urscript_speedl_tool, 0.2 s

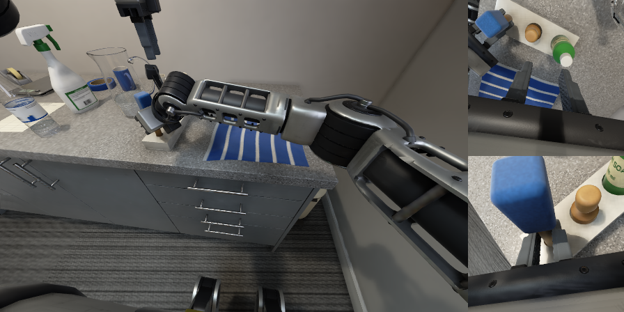R -229 263 381, -61 64 46, 61 1 79, 16. L -214 105 484, 1 100 0, -9 0 100, 37. Base. Head 8 46. Camera 630, 0 72 69, 100 0 0

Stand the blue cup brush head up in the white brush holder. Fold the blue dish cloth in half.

speedl(in_tool([-0.005, 0.002, -0.001, 0.00, 0.00, 0.00]), a=5) # right
rq_move(124) # right
speedl(in_tool([0.000, 0.000, 0.000, 0.00, 0.00, 0.00]), a=5) # left
rq_move(168) # left
set_base([0.000, 0.000, 0.00])
set_head([0.00, 0.00])
